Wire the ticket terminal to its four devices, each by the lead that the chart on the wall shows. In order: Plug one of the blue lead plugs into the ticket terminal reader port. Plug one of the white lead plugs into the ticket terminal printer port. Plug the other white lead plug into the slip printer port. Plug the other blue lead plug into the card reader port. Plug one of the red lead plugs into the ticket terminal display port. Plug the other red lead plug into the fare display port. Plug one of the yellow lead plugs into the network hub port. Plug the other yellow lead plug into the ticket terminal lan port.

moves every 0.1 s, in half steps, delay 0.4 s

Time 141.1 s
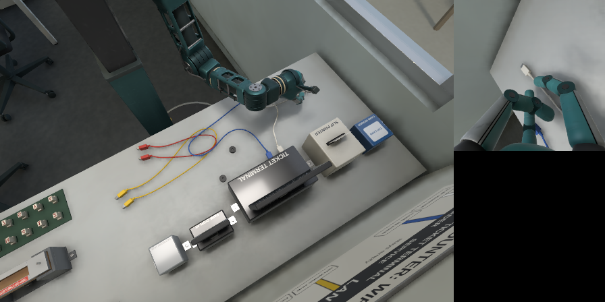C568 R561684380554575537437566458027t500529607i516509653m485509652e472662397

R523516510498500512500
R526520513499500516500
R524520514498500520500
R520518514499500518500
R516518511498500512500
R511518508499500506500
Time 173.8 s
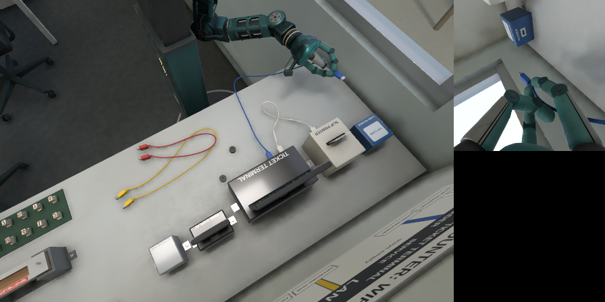C568 R584665384582538457518554582015t500529605i511506655m495503648e477664439

R532544447503508509500
R537550440504512513500
R538550436507514518500
R533540441507512518500
R527530452504510513500
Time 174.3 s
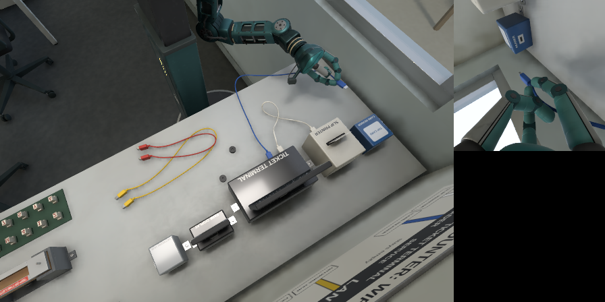C568 R590673376579542455518554582015t500529605i511506655m495503648e485665438

R520522465
R515516472502502502500
R512510480
R508506487
R503504492
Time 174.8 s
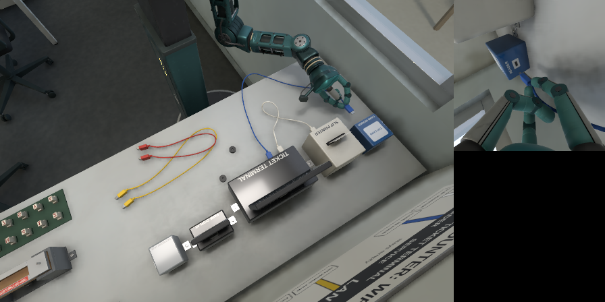C568 R598683361569553450520552583015t500529605i511506655m495503648e501665432

R501502496
hold
hold
hold
R505500495
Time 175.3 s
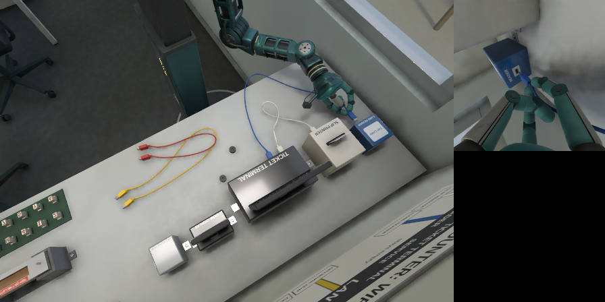C568 R600685358569553450520552583015t500529605i511506655m495503648e504665430

R508500489498502500500
R506498491
R503498496
R500500498
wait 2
R502500498
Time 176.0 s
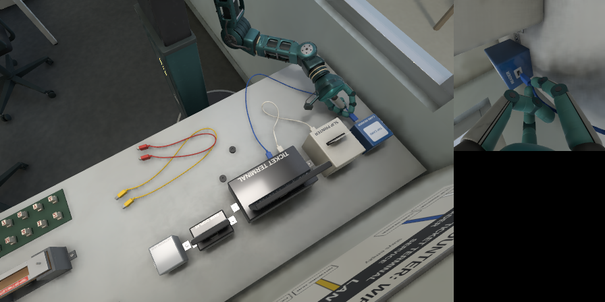C568 R601685356568553449521553583015t500529605i511506655m495503648e506664429

R502500498502498500500
R503500496
R501500494
R503500492
R503500492
R503500492
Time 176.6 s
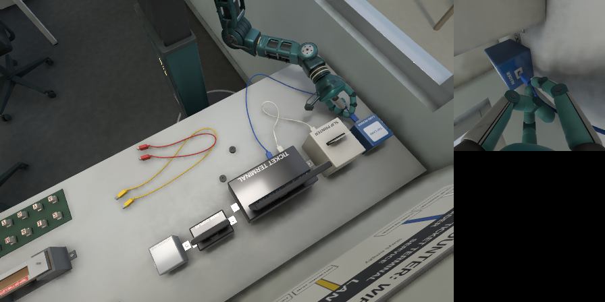C568 R601685355569553450520552583015t500529605i511506655m495503648e506664429

R503500492t500500502
R503500492t500500499
hold
hold
hold
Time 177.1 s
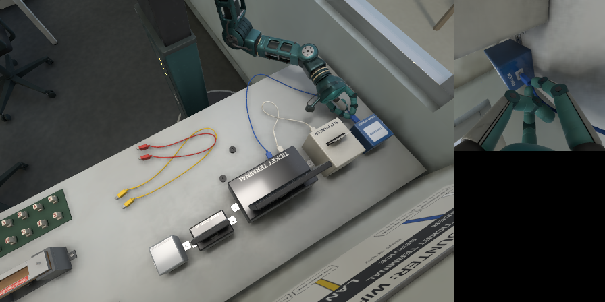C568 R602685354569553451519552583015t500529605i511506655m495503648e507664428

R506498491
R506498487
R507498485
R507498483
R509500481
R509500481
hold
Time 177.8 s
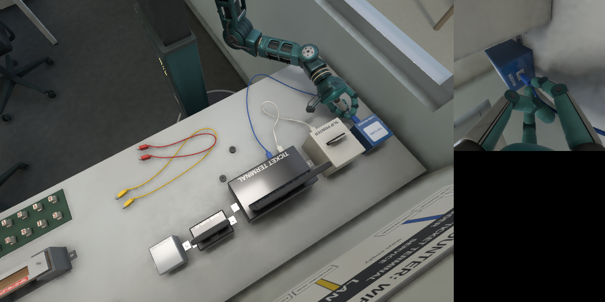C568 R602685354569553451519552583015t500529604i511506655m495503648e508664428

hold
R502500490
R501500494
R501500496
R498502500t500500501
Rt500500502
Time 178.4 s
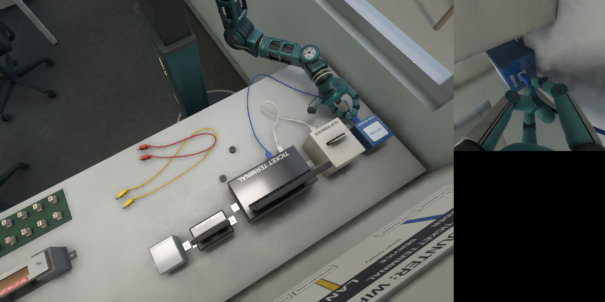C568 R603685353569554451519552583015t500529604i511506655m495503647e508664427

hold
hold
Rt500500501i503502500m491505501
Rt500500498i505503500m492504499
Ri506503500
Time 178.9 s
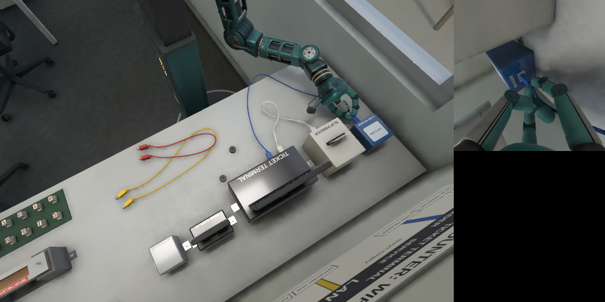C568 R602685353569553451520552583015t500529605i511506656m495503648e508664427

Ri504502500m490506502
Ri501500499m494503504
Rt500500501i499500498m498501504
hold
Rt500500502m502499502
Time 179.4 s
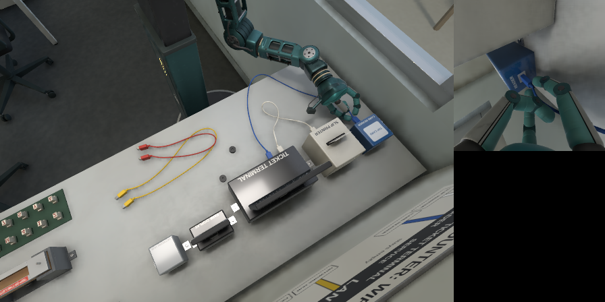C568 R602685352569553450520552583024t500529604i515509655m488507647e508664427

Rt500500502i500500499
hold
hold
R493488507
R484476511
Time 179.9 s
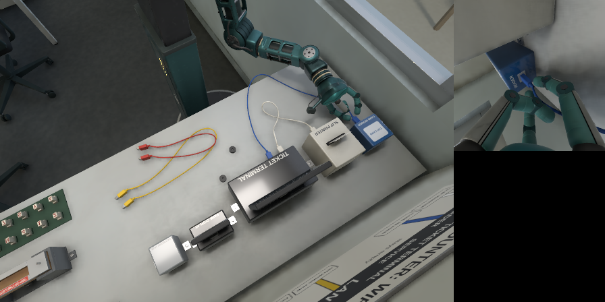C568 R602685353569553450520552583027t500529606i515509653m484509652e508664427

R473464514496500497500
R463458512492498497500
R450460505485496503500
R443462498480496511500
R444468494476494518500
R449476491476494522500
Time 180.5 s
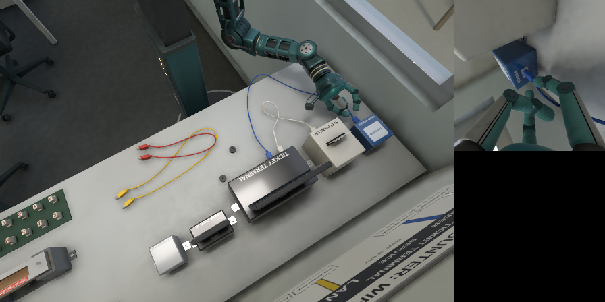C568 R598679355569552450520553582026t500529606i515509653m484509652e502665430

R451482489473494524500
R453486492473494524500
R451488491473496524500
R447488491472500521500
R441490489470502519500
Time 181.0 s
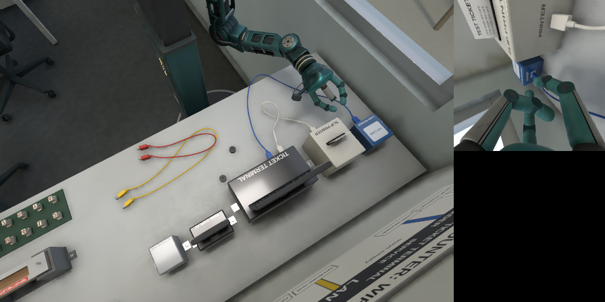C568 R584671354565551443507570571026t500529606i515509653m484509652e493665436

R439492491470500519500
R435494490474496522500
R435492490478492522500
R439494491482484521500
R448498493486478520500
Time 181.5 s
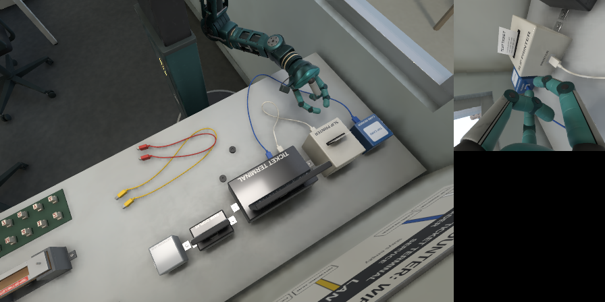C568 R569668351555547431489586550026t500529606i515509653m484509652e484665443

R460500497488478524500
R472498497487480526500
R478500498485482526500
R482500499485484528500
R484498499485484528500
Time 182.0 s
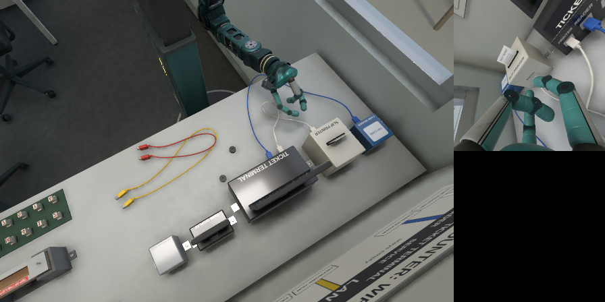C568 R552667349555546430466589531026t500529606i515509653m484509652e485663453

R484498499485484528500
R482500499487484530500
R482500499487484530500
R484500499487484528500
R484500499489484528500
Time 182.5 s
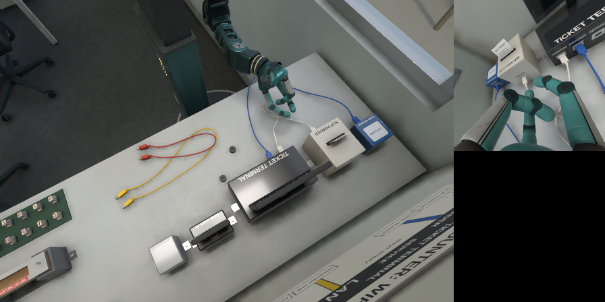C568 R547666349554550432440580512026t500529606i515509653m484509652e489664453

R484500499489482528500
R484500497489482528500
R484500499491482529500
R484500499491482529500
R486502500491482529500
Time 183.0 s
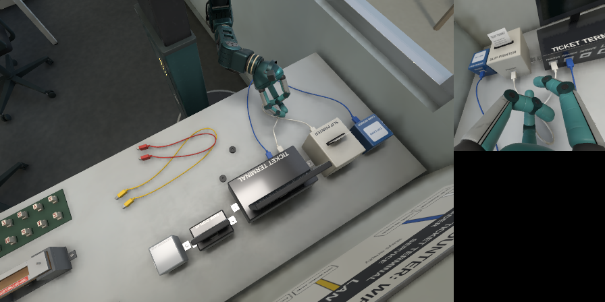C568 R542667349549556433421560492026t500529606i515509653m484509652e492665448

R486500500493482529500
R486500500493480529500
R484500499493480529500
R486500500493482529500
R486500500491482529500
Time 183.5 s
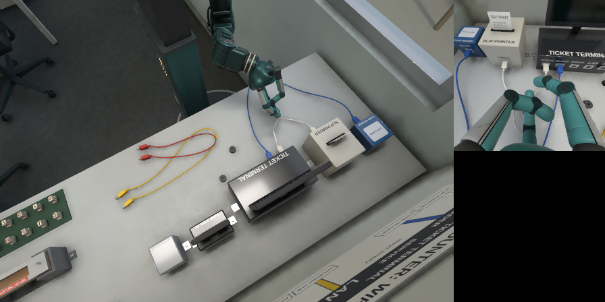C568 R537667349545562436411536473026t500529606i515509653m484509652e493665440

R488502500487484528500
R490502500485484528500
R489502502485484528500
R487500502483486527500
R487500502483486527500
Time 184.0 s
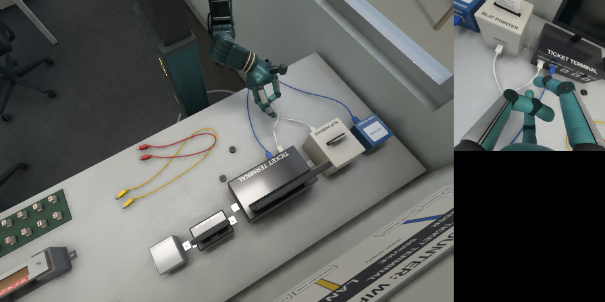C568 R533667348538568437411508455026t500529606i515509653m484509652e494665432

R489502502483484527500
R490502500481484527500
R492502501479486525500
R491502503479486525500
R491502503479486525500
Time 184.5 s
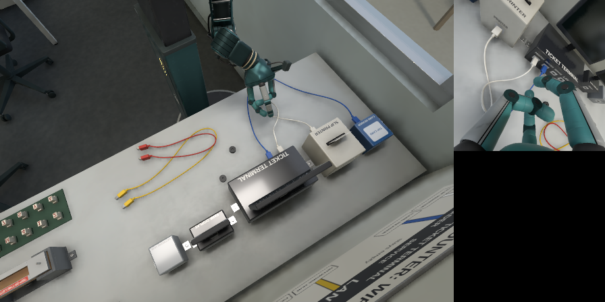C568 R530668349530567431420478444026t500529606i515509653m484509652e494665431

R489502502479484525500
R489502502479484525500
R489502502479486525500
R492502501479486525500
R492502501481484525500
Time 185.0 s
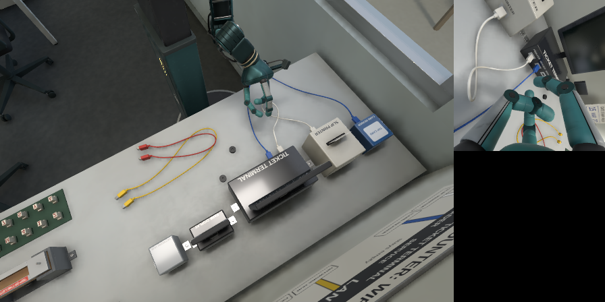C568 R527668349525559423437449441026t500529606i515509653m484509652e493665435

R490502500485482526500
R490502500487482528500
R489502502487482528500
R491502503487482528500
R492502501487484528500
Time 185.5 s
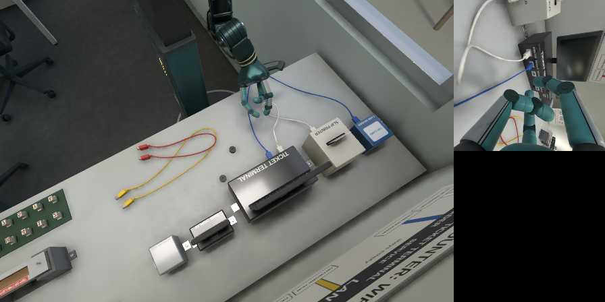C568 R524668349525549417461426445026t500529606i515509653m484509652e492665440

R490502500487484526500
R490502500487482526500
R490502500489482528500
R489502502491482529500
R489500502493482529500
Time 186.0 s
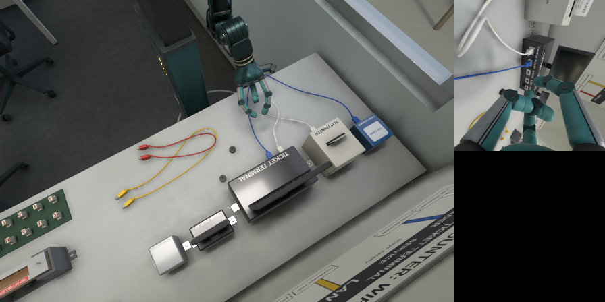C568 R522669349526546415491413451026t500529606i515509653m484509652e492665442

R490500500493482529500
R492502501493482529500
R490502500492482531500
R490502500492482531500
R490500500495482530500
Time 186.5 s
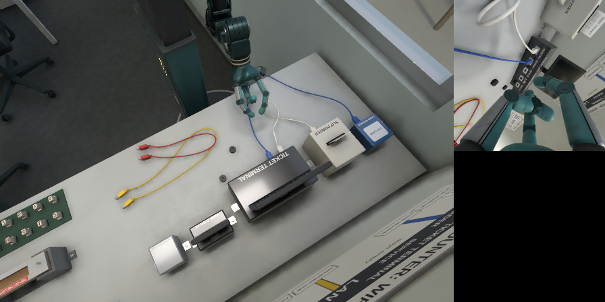C568 R519669349530545416523411460026t500529606i515509653m484509652e491665443

R490500500497482530500
R492500501497482530500
R492502501499482530500
R490500500501484531500
R490500500501484531500
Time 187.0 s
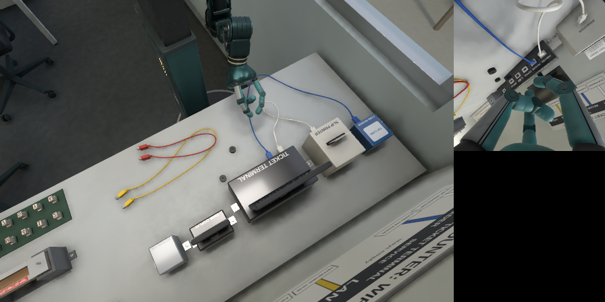C568 R516670350531549419553420472026t500529606i515509653m484509652e491665443

R492502501501482531500
R492502501501482531500
R490500500500484533500
R490500500501484531500
R490502500505484531500
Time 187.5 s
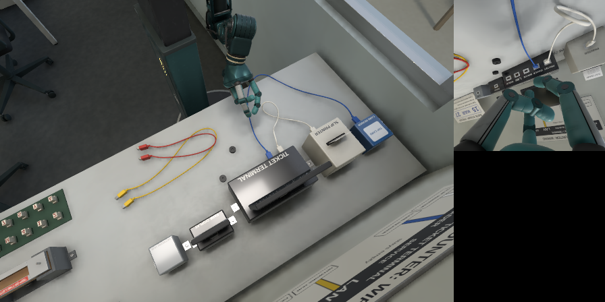C568 R514670350529557423577439483026t500529606i515509653m484509652e491665441

R490502500507486532500
R492500501507486530500
R494500501503492519500
R498500502501498506500
hold
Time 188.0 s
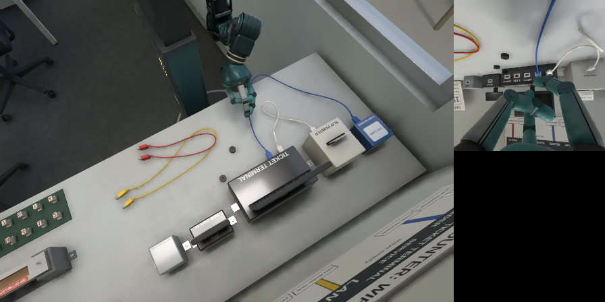C568 R511671350522567429593465496026t500529606i515509653m484509652e492665438

hold
R496502499502494513500
R492502501506488525500
R484502501509486532500
R477504502510488532500
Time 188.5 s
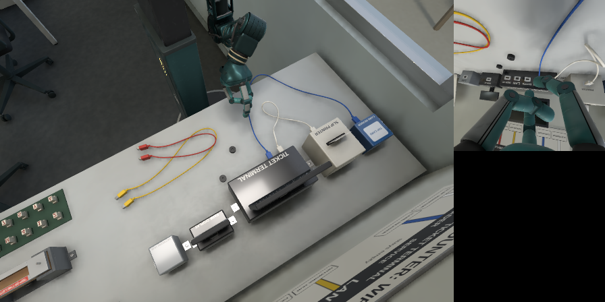C568 R510671351518571432597476500026t500529606i515509653m484509652e493665437

R469506505510492532500
R464508506512494533500
R462510507514494533500
R462510507514496533500
R464510508517498531500
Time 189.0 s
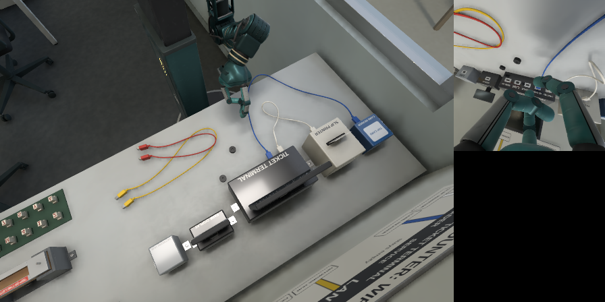C568 R505672351506579439600499509026t500529606i515509653m484509652e494665435

R464510506519498530500
R464512506519498530500
R464514508519500530500
R466514510521500528500
R466516508524500527500
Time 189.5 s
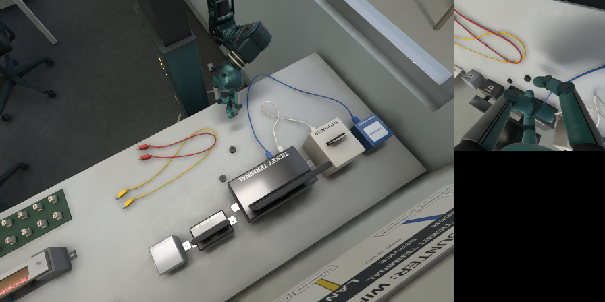C568 R495675353484586451595527516026t500529606i515509653m484509652e494665434

R464518510524502525500
R461520511522506522500
R463526512521508518500
R468528509516508513500
R481518505509506506500
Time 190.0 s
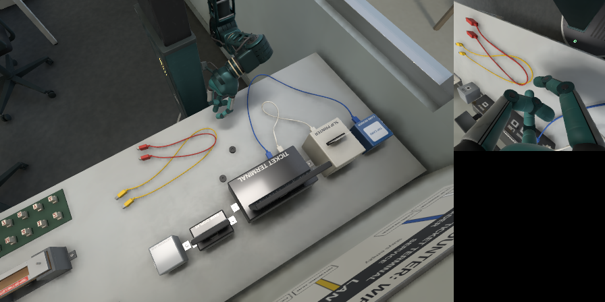C568 R484679356461587468585547524026t500529606i515509653m484509652e495665432

hold
hold
hold
R500496502
R500486502e500486502
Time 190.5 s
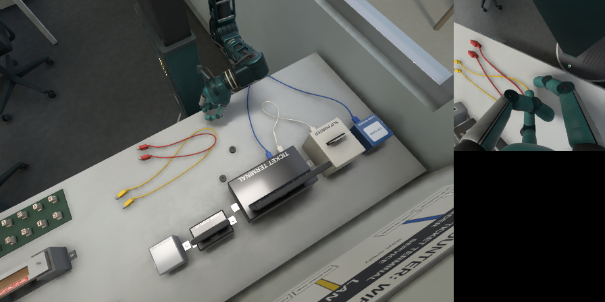C568 R476684359450585484581553527026t500529606i515509653m484509652e495665431

R500470500e500468500
R500456498e500458498
R500448500e501458496
R500452500e500460498
R500460500e500460500
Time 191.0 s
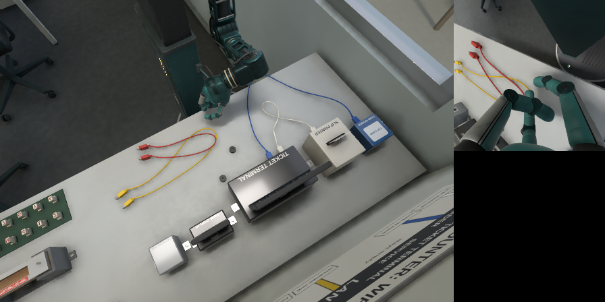C568 R476681359450585484581553526026t500529606i515509653m484509652e495662431

R500462500e500460500
R500460502e500460500
R500462500e500460500
R500462500e500460500
R500466500e500460502
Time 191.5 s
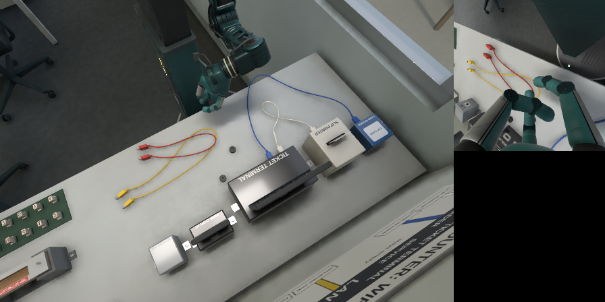C568 R476668359450585484581553526026t500529606i515509653m484509652e495651430

R500478500e499466504
hold
hold
hold
hold
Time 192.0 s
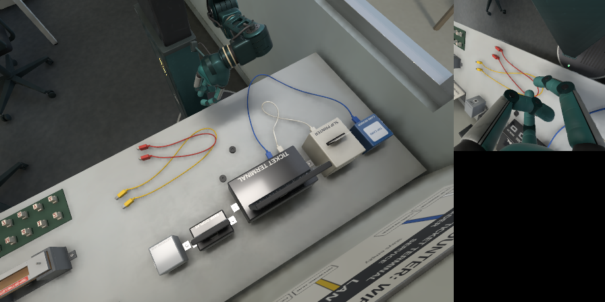C568 R476659359450585484581553527026t500529606i515509653m484509652e495640431

hold
B497500500
B488500500
B474500500
B460500500
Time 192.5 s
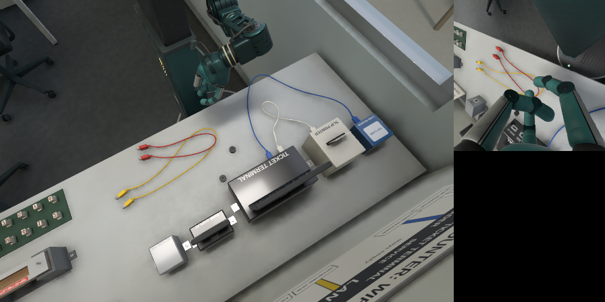C568 R476659359450585484581553527026t500529606i515509653m484509652e495640431

B449500500
B443500500
B440500500
B441500500
B446500500
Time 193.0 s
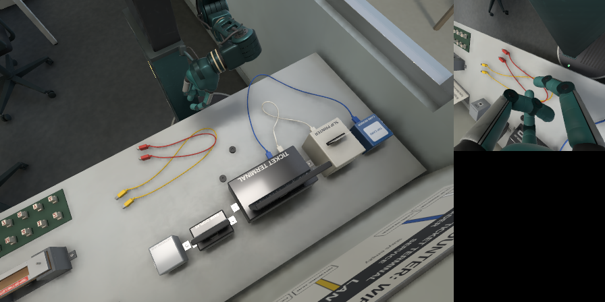C568 R463659351450585483581553526026t500529606i515509653m484509652e481640423

B456500500
B468500500
B481500500
R507498505500500502500
hold
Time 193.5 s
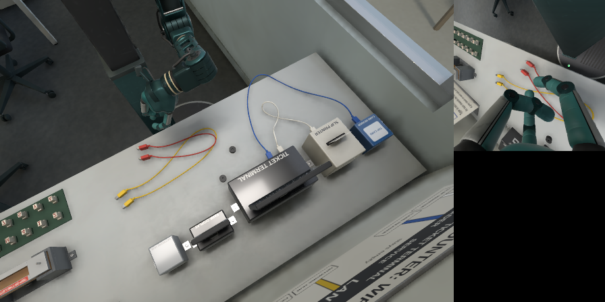C568 R436659336450585484581552527026t500529606i515509653m484509652e456640408

hold
hold
hold
hold
hold
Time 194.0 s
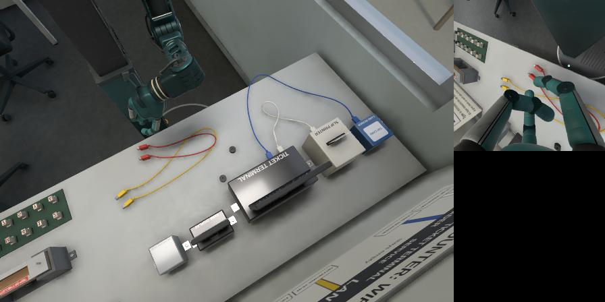C568 R433659334449585484580553526026t500529606i515509653m484509652e451640406

R502500500
hold
hold
hold
hold
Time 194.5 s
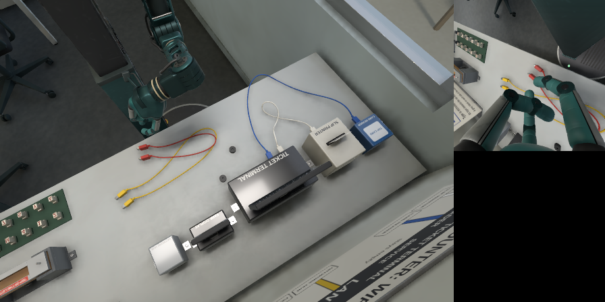C568 R432659334449585484581553527026t500529606i515509653m484509652e451640406

hold
hold
hold
R500516500
R500534500
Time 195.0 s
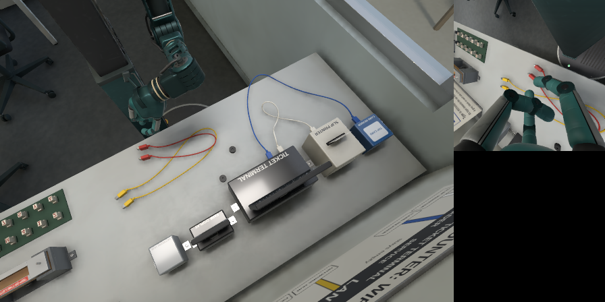C568 R432659334450585484581553527026t500529606i515509653m484509652e452640406

R500550502
R500560502500502500500
R500566502
R500564500
R500552500
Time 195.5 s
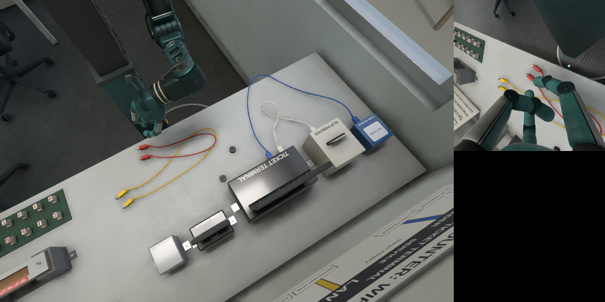C568 R432666334449585484580553527026t500529606i515509653m484509652e451640408

R500536500
R502520500
R502508500
R500502500
R500500500500502500500
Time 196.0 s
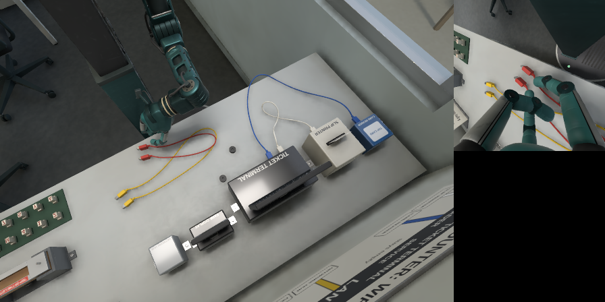C568 R432681334449585484581553526026t500529606i515509653m484509652e450640409

hold
R500500500
hold
hold
R488514498
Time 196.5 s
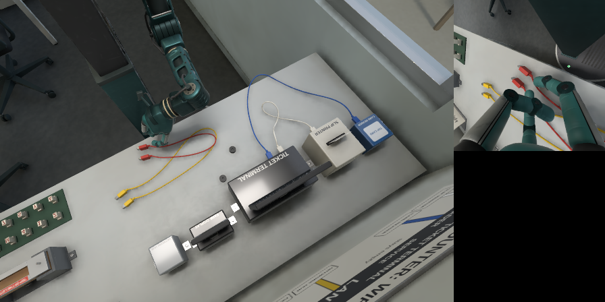C568 R433682334449585485581553525026t500529606i515509653m484509652e451640408

R479528494
R475534492498498498500
R477530492
R483526495
R490520498
